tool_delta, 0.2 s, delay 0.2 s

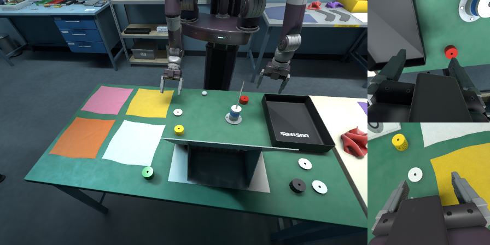R -99 599 747, -16 70 -70, -97 1 24, 94. L 411 534 675, 0 100 0, -89 0 46, 94. Base. Camera 1503, -3 76 65, 100 4 0

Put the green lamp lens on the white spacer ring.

R498557496490499510500 L500500500500500500500
